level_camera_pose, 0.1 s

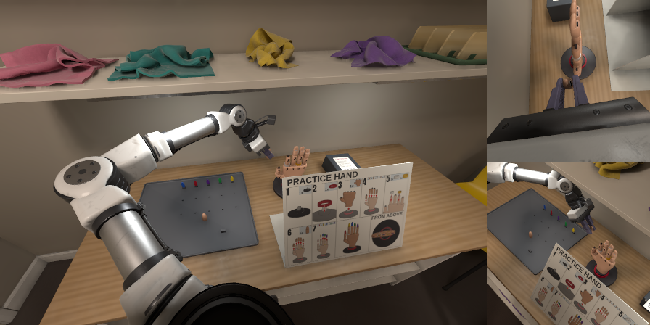R 96 425 523, 58 80 18, 30 0 -95, 17. Base. Camera 630, 0 67 74, 100 0 0
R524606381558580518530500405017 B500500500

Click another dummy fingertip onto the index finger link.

R533601379560580508514500401000
